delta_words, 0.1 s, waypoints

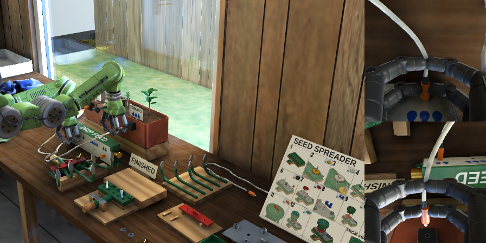R -252 842 1820, -1 100 0, -68 0 73, 0, tips 18 -7 130, 18 7 129, -18 10 128, -18 -11 128. L -472 956 1961, -1 100 -2, -69 0 72, 0, tips 19 6 132, 18 -6 131, -18 -10 129, -18 11 129. Base. Camera 1798, 1 40 92, 100 -2 0

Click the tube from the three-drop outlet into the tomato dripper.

R right 2 down 1 away 2 tipaway 0t500522481i500468471m500471475r500531475 L right 5 up 2 away 6 tipaway 1t500477479i500533467m500532473r500467472 B500499500
